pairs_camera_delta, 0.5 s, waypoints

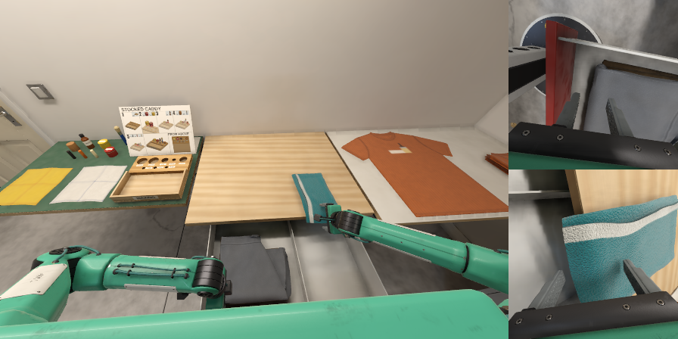R 326 219 793, -5 16 99, -6 -99 16, 93. L -111 443 591, 5 75 66, -6 -65 76, 42. Base. Camera 877, 0 -70 -71

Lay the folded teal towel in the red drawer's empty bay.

R: position x=-2 y=-17 z=+6 rotation rx=+0.1 ry=+0.2 rz=+0.0 grip=-17 | L: position x=+0 y=+0 z=+0 | base forward=+0 left=+0 turn_left=+0.0
